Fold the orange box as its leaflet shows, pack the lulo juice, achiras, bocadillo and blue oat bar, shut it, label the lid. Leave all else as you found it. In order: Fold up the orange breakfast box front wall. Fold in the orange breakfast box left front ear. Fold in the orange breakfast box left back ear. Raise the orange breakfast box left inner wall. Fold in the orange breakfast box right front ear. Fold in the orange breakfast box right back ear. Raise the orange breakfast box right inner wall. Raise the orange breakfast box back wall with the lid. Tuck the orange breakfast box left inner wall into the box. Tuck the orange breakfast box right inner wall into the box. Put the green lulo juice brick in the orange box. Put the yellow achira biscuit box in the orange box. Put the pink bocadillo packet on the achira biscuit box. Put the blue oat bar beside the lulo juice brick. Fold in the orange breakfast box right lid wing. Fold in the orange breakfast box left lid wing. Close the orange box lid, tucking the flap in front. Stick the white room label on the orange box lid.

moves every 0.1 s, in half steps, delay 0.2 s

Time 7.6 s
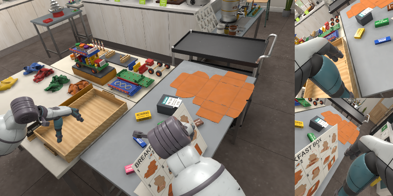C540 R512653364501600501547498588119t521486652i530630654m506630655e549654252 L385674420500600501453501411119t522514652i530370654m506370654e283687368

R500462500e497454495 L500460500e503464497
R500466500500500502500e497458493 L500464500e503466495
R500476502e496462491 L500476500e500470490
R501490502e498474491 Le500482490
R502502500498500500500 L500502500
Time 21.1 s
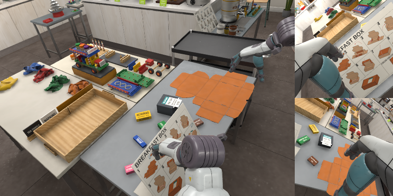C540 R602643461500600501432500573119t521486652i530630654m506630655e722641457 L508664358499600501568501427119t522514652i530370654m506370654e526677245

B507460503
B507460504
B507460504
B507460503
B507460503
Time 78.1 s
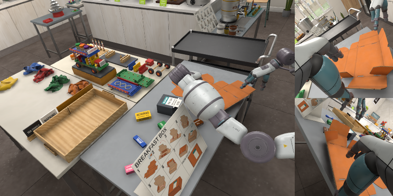C540 R642711514475597499403475495084t521487652i522629653m509554599e779720506 L547687488509598515449518416119t521514652i530370654m506370655e587671374

hold
L503502505500502500500t500497501i500503501m500503500
L516514520499508504500
L532526540498516508500t500495501i500501500m500501500
L541534551498520510500i500503500m500503500
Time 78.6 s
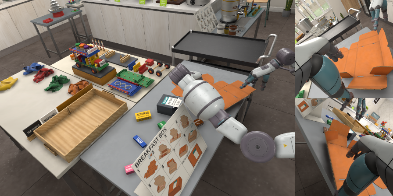C540 R642711514475597499403475495084t521487652i522628653m508554593e779720506 L548688490509598515447517417119t521512652i530372654m506372655e587671376

L541534553496520509500t500497501i500503501
L539534550496520509500t500488503i500510502m500507500
L539532550497520512500t500496500i500504500m500502500e514494546
L539534550497520512500m500503500e516496545
L539534550498518510500t500503498i500500499m500505500e518498547
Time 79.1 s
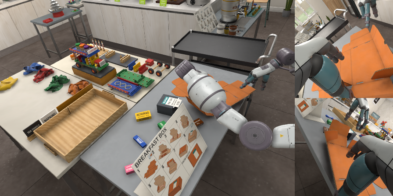C540 R642711514475597499403475495084t521487652i522628653m508554593e779720506 L559697504502599511431509428101t522501655i530381656m506378655e592671389

L538538548498518508500t500499499i500503500e520500548
L531540544498516508500t500496500i500504500m500505500e520500544
L526546539499512506500t500495500i500504500m500505500e521504540
R500500500t500502501i500499501 L521552534499510504500t500495500i500503500m500505500e524508537
R502504500499502504500 L514558528499506504500t500495500i500504500m500505500e522510530
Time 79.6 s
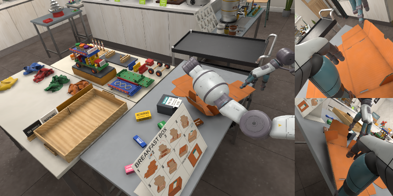C540 R642711514475597499403475495084t521487652i522628653m508554593e779720506 L568708516496600509420502440095t522500653i530384655m506384655e597671402

R502508500501504506500t500501500 L509564525500504502500t500495500i500505500m500505500e523512526
R504508499501506506500t500503501i500498501 L506568520t500495500m500505500e521514525
R504506499500506508500t500505502i500492502m500500499 L502568517t500496500i500504500m500505500e521514523
R502510499500506508500t500513503i500484503m500500497 L499568512501500502500t500496500i500504500e520514519
R502510499501504506500t500502500i500496500m501500500 L500564508i500504500e517514514
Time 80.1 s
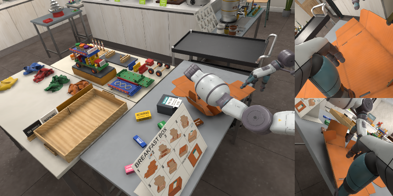C540 R643713514470596500404470499078t521491653i522624655m508554593e782723502 L571726522496600509418501443081t522493653i530390655m506392655e603674410

R504510499501504506500t500501499i500501499m500500501 L501556502t500496500i500501500m500502500
R504508501501506506500t500499499i500502499 L500546500t500489500i500505500m500504500
R502510500501506506500t500502499i500498499 L500544498t499499500i499500500m499500500
R497512503501504506500t500503500i500496500 Lt500495500i500504500m500501500
R497516505501504506500t500504500i500496500 L498544501t501491500i501506500
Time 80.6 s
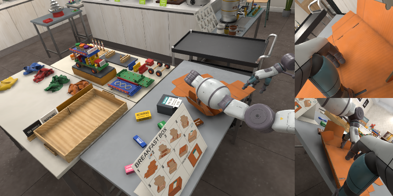C540 R644714513464593502407464503068t522497654i522616655m508554593e786726497 L571734523494599510418501443075t520491653i529394654m506396655e606675413

R497514505501506506500t500505500i500496500 Lt501492500i501504500
R497514503501506506500i500496500 Lt501493501i501503501
R497512503500506508500t500504500i500496500 Lt501494501m500499500
R497512505499506506500t500504500i500496500 Li500502501
R497512505499504506500t500504500i500495500 Lt500495500
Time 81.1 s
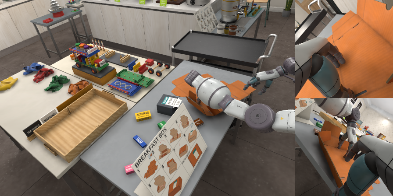C540 R644717513458591504410458507059t522503653i522610655m508554593e790729491 L571734523495599510418501443076t521492653i529395654m506396655e606675413

R497512503501504506500t500504500i500495500 Lt500494500
R499514504501506506500t500504500i500495497 L496544499t501492500i500503500m500501500
R497514505501506506500t500504500i500496495
R494518507501506506500t500504499i500496493 Lt501493500
R490530514501508506500t500504498 Lt501494500i501502500m500499499
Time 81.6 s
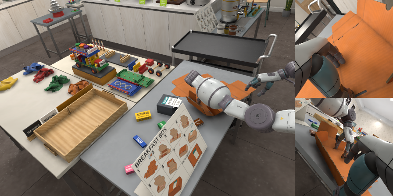C540 R645719514453588507413453511048t522509653i522601652m508554593e793732485 L571734523494599510418501443076t521492653i529394654m506396655e606675413

R484542525499508504500t500505494i500499497 Lt500495501m500499500
R472544541500508502500t500505496i500499500
R461536552t500508501i501493499m500500498 Lt500496500i501501501
R451510552500490500500t500499501i500501500m501500500 Lt500495500i500502501
R445482549500476500500t500500497i500501500m500500501e461454587 Lt501492500i500504501m500501500
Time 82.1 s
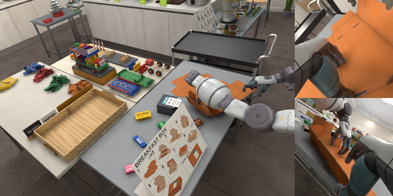C540 R640727521450586510415449516037t522518650i522597647m508554593e790735482 L571734523494599510418501443077t521492653i529395654m506395655e606675413

R439468539500466500500t499498494i499504500m500500501e451444595 Li500504501
R432472525500462500500t497499495 Lt500494501i500503501
R427478503498458500500t498500496i500501500 Lt500495501
R428486485498456500500 Lt500496500i500502500m500499500
R436492466500456500500t500502498 Lt500494500
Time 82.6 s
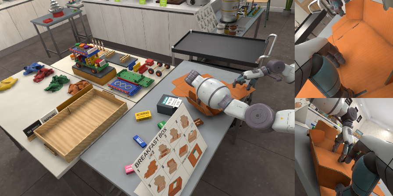C540 R625721527450586495414450490041t521515644i522599646m508554593e776722504 L571734523495599510418501443076t521492653i529395654m506396655e606675413

R446498452500458500500 Lt501491500i500504500m500501500
R456508444498462500500t501502500 Lm500501500
R467518439498468500500 Lt500493500i501503501
R479528440498474500500t501501501 Lt500494500m500499500
R490528448498480500500t501501501 Lt500495500i500502501
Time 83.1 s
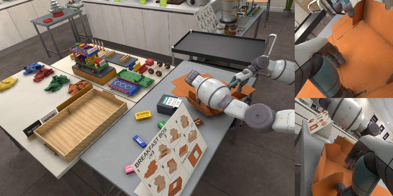C540 R612720512455586477424449460039t521517643i522599647m508554593e758718507 L571734523494599510418501443076t521492653i529394654m506396655e606675413

R498506481 Lt500496500
R505480515498502500500t501500501
R512458527498510500500 Lt500497500i501501500
R519446517500514498500
R524436504500516498500
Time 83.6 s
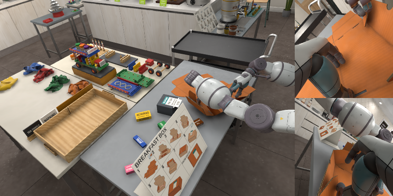C540 R613718508456586474426449456039t522517645i522599647m508554593e757717508 L571734523495599510418501443076t521492653i529394654m506396655e606675413

R524436504498518500500t501500500
R506462545499528498500
R486490595499542496500
R478502620499548496500 Lm500499500
R477506624499548496500 Li500501501
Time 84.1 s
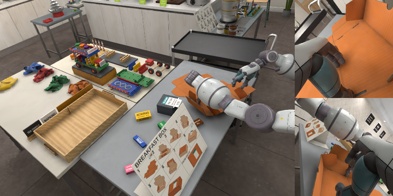C540 R617704517453587486417451475039t523517645i522599647m508554593e764714512 L571734523495599510418501443077t521492653i530394654m506396655e606675413

R475504624501548496500
R475504624501550496500
R477508624501550496500
R480520621501548494500e462510487
R491546607503540497500
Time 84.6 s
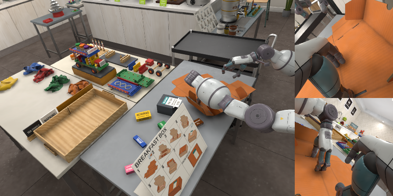C540 R613703550454589506413454515039t523517645i522599647m508554593e760712513 L571734523495599510418502443077t521492653i529394654m506395655e606675413

R506576590503530497500
R520600564503518497500
R527608541
R519594523
R505570512
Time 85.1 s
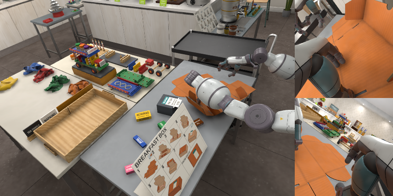C540 R617722570459590516417456534039t523517645i522599647m508554593e760717509 L571734523495599510418502443077t521492652i529394654m506395655e606675413

R497552505500500500500
R495548503
R495530505
Rt500498501
hold
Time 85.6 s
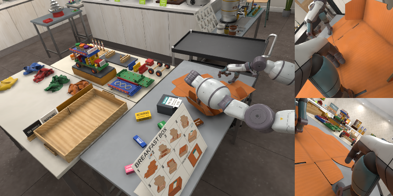C540 R618733571458589517417455534037t522519644i522599647m508554593e762720506 L571734523495599510418502443077t521492652i529394654m506395655e606675413

Rt499496501
R493516504t499495501
R486512499
R479510495t500495502
R474510490
R472510489t502496501
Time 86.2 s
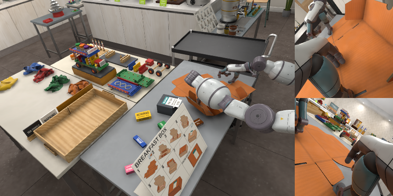C540 R617732571459590517417455534039t520517645i522599647m508554593e761720506 L571734523495599510418502443077t521492652i529394654m506395655e606675413

R477504493
R483496494t506499500
R485488494t509501500
R485482494t510503500
R480478491498502501500t512504499
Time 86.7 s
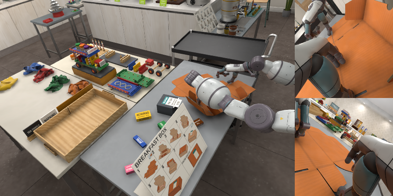C540 R614730569459590517417456533044t515512646i522599647m508554593e758719506 L571734523495599510418502443077t521493653i529395654m506395655e606675413

R474476488t513505499
R469476484t514506498
R461478481t515506498
R455482475t516505498
R454486477
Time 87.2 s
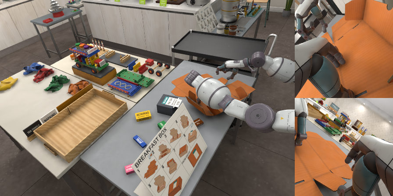C540 R611720567460590517416456533040t516516645i522599647m508554593e754717508 L571734523495599510418502443078t521494653i529396654m506395655e606675413

R483496502499502504500t514501500
R521506534501502506500t510496501
R546530548502502511500t506494501
R550554541503502513500t495496501
R535574527503500513500t490498501
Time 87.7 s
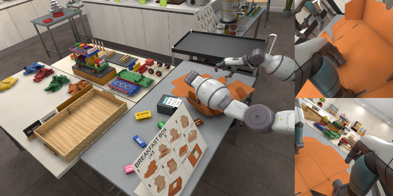C540 R612717569456588518418453533038t533519644i522599647m508554593e756717508 L570734523495599510418502443077t521492652i529394654m506395655e606675413

R515576514503500513500t491499501
R503552507t495500501
R497524503501500502500
R495506505t499500500
hold
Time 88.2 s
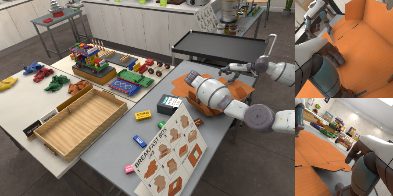C540 R618729572448583521423444531039t523517645i522599647m508554593e765722504 L571734523495599510418502443077t521493653i529395654m506395655e606675413

hold
hold
R495510505
R492512508
R492512508
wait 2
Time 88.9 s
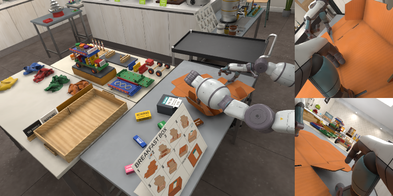C540 R617730573449583521423445531039t522517645i522599647m508554593e764721504 L571734523495599510418502443077t521493653i529395654m506395655e606675413

R480508499
R465510494
R460510488
R462504485
R461484481
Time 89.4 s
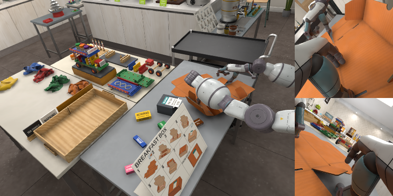C540 R612730571449583521423445531039t522517645i522599647m508554593e760722503 L571734523495599510418502443077t521493653i529395654m506395655e606675413

R458466478500498500500
R453462474
R445470471
R440486467
R438500467
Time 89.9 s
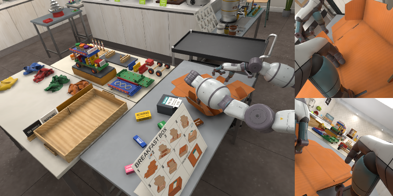C540 R601722564448583520423444530040t522516645i522599647m508554593e749722501 L571734523495599510418502443077t521493653i529395654m506395655e606675413

R440520467499500496500
R443536470497500495500
R450546476497502495500t501501500
R464548485497502493500 L498540500t500496501
R489512502 L498524500t500497501i501499500
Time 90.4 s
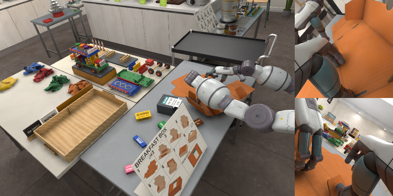C540 R587726555451585519421447531039t522517645i522599647m508554593e736723495 L571734523495599510418502443077t521493653i529395654m506395655e606675413

R513464515499500498500 L500504498t500498501i501498500m500499500
R527426523 L514488491t500502500i501495500m500495500
R536410521 L537474482500500500500t501500500i501498500m500498500
R571430513499500498500t500499500 L566476466t500504500i500496500m500496500
R608464503499498496500 L584494458t500504500i500496500m500496500e487556417
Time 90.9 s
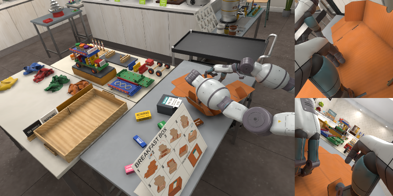C540 R590715558453586519420449532039t522517645i522599647m508554593e737720500 L574731522494599509418500443080t521493653i530392654m506392655e604679407

R627486503497498495500 L565520468
R628486506497500495500 L532536487
R626490507497500495500 L509546498
R623498509497500493500 L500544500
R618522513e611498499 L499542498
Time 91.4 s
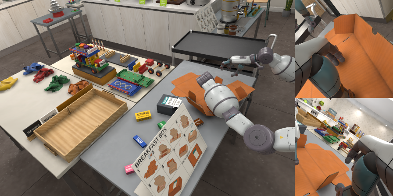C540 R622707558456588518419452533040t522517645i522599647m508554593e764721505 L587734515494599510418501443088t522497653i530388654m506388655e603689395

R606556521495498495500e608504488 L498542500
R576590528e589508480 Li501498501
R548608530
R524596522
R509572512 Lt502499501i501497500
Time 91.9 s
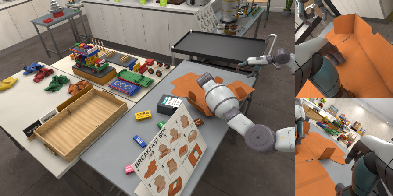C540 R647722562458589516417455533040t522517645i522599647m508554593e789722501 L587734515495599510418501442088t520497653i529389655m506388655e603689395

R499554506 Li502497500
R497546503
R495530503 Li502496500
hold
Lt502499500
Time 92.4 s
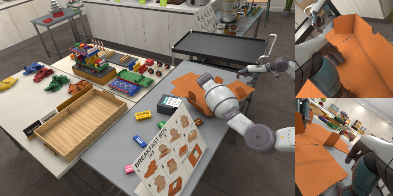C540 R649733563458589516417455533036t522520644i522599647m508554593e792724498 L587734515494599510418501442088t521497654i529389655m506388655e603689395

Rt500495502 L498544500498500500500t503499500
Li502495500
R493518504t500494502
R485518501 Lt504500500
R476516496t500493501
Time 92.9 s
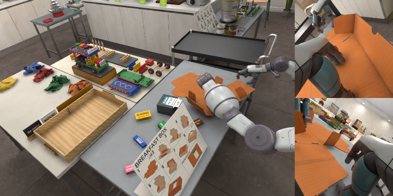C540 R649733563459590516417456533037t522520645i522599647m508554593e792724498 L587734515494599510418501442088t520496653i529388655m506388655e603689395

R469516491 Li503495500
R470516489t503494502
R478508491t505495502 Lt504500501
R482500496t509497502 Li503494499
R482492496t511498501 Lt504499501
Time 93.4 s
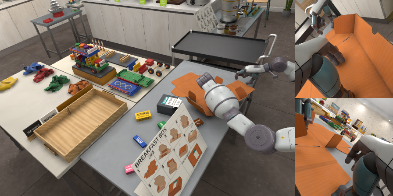C540 R645732561459590516416456533042t514514645i522599647m508554593e788725498 L587734515495599510418502442088t521497653i530389655m506388655e603689395

R483484492t513500500 Lt504499501
R482476490t514503499 Li502493500
R477472486t516505498
R469472482t517506498 Lt504499500i501492500
R462472479t518507498
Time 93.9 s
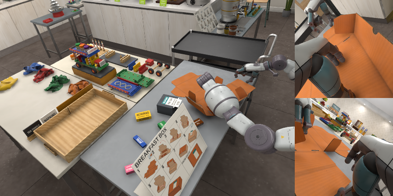C540 R644726561459590517416456532045t514511646i522599647m508554593e786724500 L587734515494599510418501442089t521498654i531389655m506388655e603689395

R453476473t518508497 Lt504497500
R447480471 Lt504495500i501492499
R449494472t515504498 Lt504495501
R456504479 Lt504494501
R481488504t507499500 L500542502
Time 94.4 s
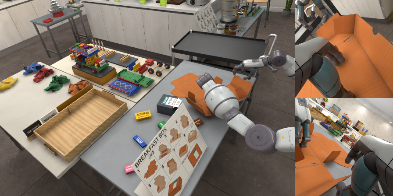C540 R635717554460590516416457532036t529520643i522599647m508554593e777724501 L587734515495599510418501442091t521498653i530387654m506388655e603689395

R509478525t501499501
R536494539501502502500t498500501 Li501495500
R551520545501500504500t496500501e554498496
R555546544502500509500t496500501 Lt503495501i501495500
R550562539504500511500t496499501 Li500495500
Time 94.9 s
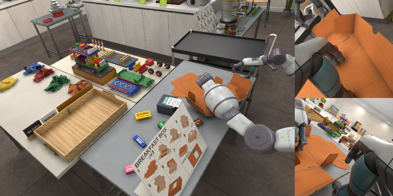C540 R640715559457589517417454532038t530518644i522599647m508554593e781723502 L586734515494599509418501442090t522498653i530386654m506388655e603689395

R535576527505502512500t494499501 Li500495500
R517576514503502513500t495499500 Li500495500
R505552505t496500500 Lt503494501i500495500
R499522506501500502500
Lt502493501
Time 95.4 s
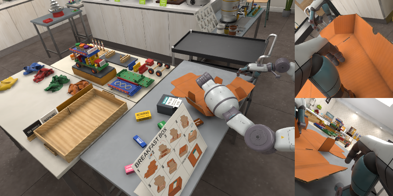C540 R648730564449583520423445531040t523517645i522599647m508554593e794726495 L587734515495599510418501443090t522498653i530387655m506388655e603689395

Lt500495501i500498500m500501500
Lt500492501i500502500m500502500
Lt500488500i500506500m500503500
Lt500483500i500507500m500504499
Lt501484501m500503500
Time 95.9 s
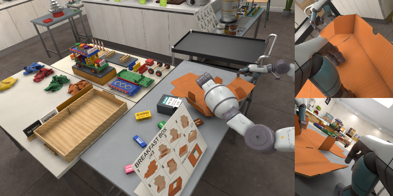C540 R648731565448583521423444531039t522517645i522599647m508554593e794726494 L587734515495599509418501442089t521499653i530388655m506390654e603689395

Lt501486501i500506501m499500500
Lt501490500i500505500m500498500
Lt501493500i500503500m500497500
Lt501495500i500502500
R488506499 Lt500497501i500501501
R476508490 Lt501499501i500500501m500499501
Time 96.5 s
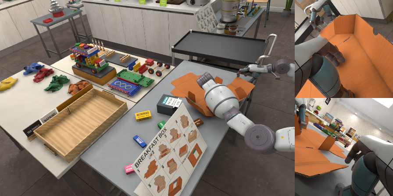C540 R648730565448583521423444531039t522517645i522599647m508554593e794726494 L587734515495599509418501442086t521496653i530389654m506390654e603689395

R467508484 Lm500499500
R465506484 Li500499500m500499500
R461488481
R456456477 Lt501500500
R451432474
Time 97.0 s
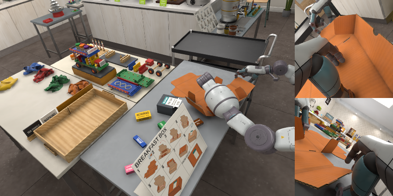C540 R642730561448583520423444531039t522517645i522599647m508554593e787729492 L587734515495599509418501442086t521496653i530390654m506388655e603689395

R449430472499498498500 Li500498500
R446434469
R438440465
R433448462e422506492
R428460458e419506487
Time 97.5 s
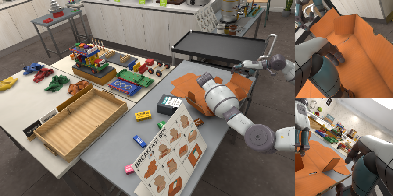C540 R630712552449584520422445530039t521517645i522599647m508554593e771729495 L587734515495599509418501442087t521496653i530389654m506388655e603689395

R423474453t502500500
R419486452
R420500455
R429510461
R461508481t502500499
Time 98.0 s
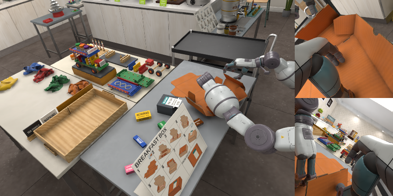C540 R610702539449584520422445530039t522517645i522599647m508554593e750730491 L587734515494599509418501442087t521496653i530389654m506388655e603689395

R507496512
R546484540
R571476558499500498500t500499500
R579470564498496491500
R578468563495486485500
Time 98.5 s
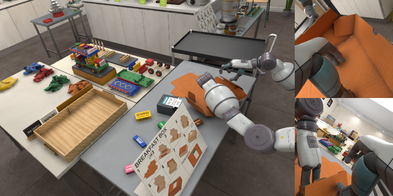C540 R611699539449584520422445530039t523517644i522599647m508554593e753728494 L587734515494599509418501442087t521496653i530389654m506388655e603689395

R560472551495472476500t499500501
R537478533497456470500e519412595
R518482519498446467500e488410586
R511482513496444466500
R507484512495450470500
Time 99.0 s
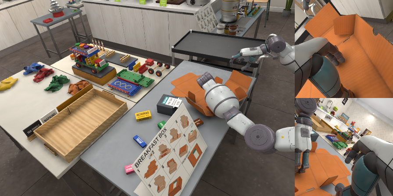C540 R629691550462592508408462510040t522516645i522599647m508554593e762709516 L587734515494599509418501442087t521496653i530389654m506388655e603689395

R506488510497460477500
R503496507497474485500
hold
hold
R493506504499500498500
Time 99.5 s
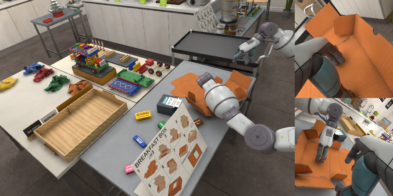C540 R633687551481598497405481477040t522516645i522599647m508554593e755696526 L587734515494599509418501442087t521496653i530389654m506388655e603689395

hold
hold
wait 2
Rt500497502i500504503m500500505
Rt503489506i502514507m499504524
R495506505t500479507i504523507m498529549
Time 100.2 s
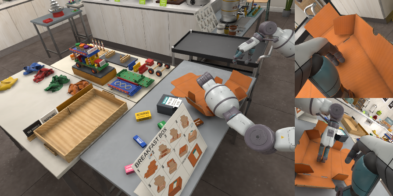C540 R632687551482598496404482477040t522516645i522599647m509554593e754696526 L587734515494599509418501442087t521496653i530389654m506388655e603689395

Rt498478505i505519504m497566552
Rt498484501i506514500m499561532
Rt501492499m500542509
Rt500496499m500519500
hold
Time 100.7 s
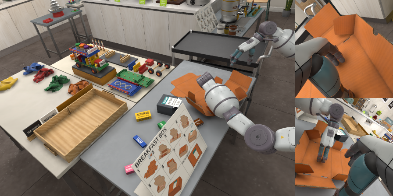C540 R632687551482598496404482477113t522489653i529628654m506617655e754696526 L587734515494599509418501442087t521496653i530389654m506388655e603689395

hold
hold
R482510508500496498500t500501500i500498501m500499500
R466516513500492498500t500504501i500496501m500496500
R460518513501490496500t500504501m500501500
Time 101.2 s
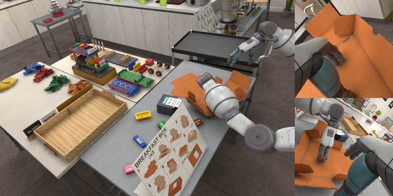C540 R632687551482598496404482477119t522486652i530629654m506630654e753695526 L587734515494599509418501442087t521496653i530389654m506388655e603689395

R460518513501492496500t500508502i500498500m500499500
R462516514501492496500t500504501i500505499m500498500
R462518514501492496500t500505500i500503498m500495500
R462516514503492497500m500495500
R462518514503492497500t499503500i500500499m500495500
